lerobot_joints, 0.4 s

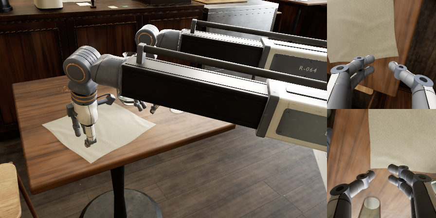R joints -5 95 209 0 -95 22, 675 -112 805, 0 0 -100, 96 -29 0, 25, tips 0 -21 145, 12 20 146, -12 20 146. L joints 0 95 260 11 -82 -41, 779 121 818, 21 -18 -96, -73 63 -28, 26, tips 0 22 146, 12 -21 146, -12 -21 146. Torso joints 491. Camera 420 653 1269, 22 -84 -50, -96 -27 4
{"right_j1.pos": -5.3, "right_j2.pos": 94.5, "right_j3.pos": 208.7, "right_j4.pos": -0.2, "right_j5.pos": -94.6, "right_j6.pos": 22.4, "right_grip.pos": 20, "right_thumb_x.pos": 0.0, "right_thumb_y.pos": -21.5, "right_thumb_z.pos": 145.3, "right_index_x.pos": 11.5, "right_index_y.pos": 20.4, "right_index_z.pos": 146.5, "right_middle_x.pos": -11.5, "right_middle_y.pos": 20.4, "right_middle_z.pos": 146.5, "left_j1.pos": -0.3, "left_j2.pos": 94.5, "left_j3.pos": 259.7, "left_j4.pos": 10.6, "left_j5.pos": -82.4, "left_j6.pos": -40.9, "left_grip.pos": 21, "left_thumb_x.pos": 0.0, "left_thumb_y.pos": 22.3, "left_thumb_z.pos": 145.6, "left_index_x.pos": 11.5, "left_index_y.pos": -21.2, "left_index_z.pos": 146.4, "left_middle_x.pos": -11.5, "left_middle_y.pos": -21.2, "left_middle_z.pos": 146.4, "t1.pos": 490.5}

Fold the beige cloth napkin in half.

{"right_j1.pos": -5.7, "right_j2.pos": 92.5, "right_j3.pos": 205.5, "right_j4.pos": -0.2, "right_j5.pos": -92.6, "right_j6.pos": 22.7, "right_grip.pos": 20, "right_thumb_x.pos": 0.0, "right_thumb_y.pos": -22.1, "right_thumb_z.pos": 145.9, "right_index_x.pos": 11.5, "right_index_y.pos": 20.1, "right_index_z.pos": 146.6, "right_middle_x.pos": -11.5, "right_middle_y.pos": 20.1, "right_middle_z.pos": 146.6, "left_j1.pos": -0.9, "left_j2.pos": 92.7, "left_j3.pos": 257.1, "left_j4.pos": 9.6, "left_j5.pos": -81.3, "left_j6.pos": -40.5, "left_grip.pos": 21, "left_thumb_x.pos": 0.0, "left_thumb_y.pos": 22.3, "left_thumb_z.pos": 145.8, "left_index_x.pos": 11.5, "left_index_y.pos": -21.5, "left_index_z.pos": 147.2, "left_middle_x.pos": -11.5, "left_middle_y.pos": -21.5, "left_middle_z.pos": 147.2, "t1.pos": 490.5}
